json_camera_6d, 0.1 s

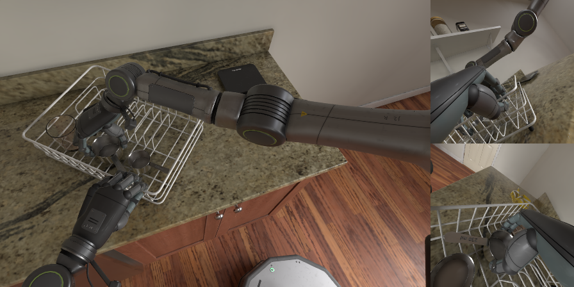R -320 11 716, -6 55 83, -96 20 -20, 72, tips 18 9 148, 28 98 150, 7 100 149, -12 51 68, -26 49 61. L -188 120 602, 21 -17 96, -32 92 23, 5, tips 18 -45 147, 25 -69 149, 5 -69 149, -15 -73 144, -32 -66 130. Camera 1615, 7 -52 -85
{"right": {"position": [-0.320, 0.011, 0.716], "rotation": [0.281, 0.810, -0.515, -0.958, 0.205, -0.200], "gripper": 0.072, "thumb": [0.018, 0.009, 0.148], "index": [0.028, 0.098, 0.150], "middle": [0.007, 0.100, 0.149], "ring": [-0.012, 0.051, 0.068], "little": [-0.026, 0.049, 0.061]}, "left": {"position": [-0.188, 0.120, 0.602], "rotation": [0.922, 0.361, -0.140, -0.325, 0.917, 0.230], "gripper": 0.005, "thumb": [0.018, -0.045, 0.147], "index": [0.025, -0.069, 0.149], "middle": [0.005, -0.069, 0.149], "ring": [-0.015, -0.073, 0.144], "little": [-0.032, -0.066, 0.130]}}

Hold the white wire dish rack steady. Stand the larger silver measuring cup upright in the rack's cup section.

{"right": {"position": [-0.321, 0.012, 0.716], "rotation": [0.281, 0.810, -0.515, -0.958, 0.206, -0.199], "gripper": 0.075, "thumb": [0.018, 0.008, 0.148], "index": [0.028, 0.100, 0.150], "middle": [0.007, 0.101, 0.149], "ring": [-0.013, 0.051, 0.068], "little": [-0.025, 0.048, 0.062]}, "left": {"position": [-0.189, 0.121, 0.603], "rotation": [0.922, 0.360, -0.143, -0.322, 0.918, 0.232], "gripper": 0.000, "thumb": [0.018, -0.054, 0.144], "index": [0.024, -0.062, 0.147], "middle": [0.005, -0.064, 0.147], "ring": [-0.015, -0.072, 0.144], "little": [-0.033, -0.066, 0.130]}}
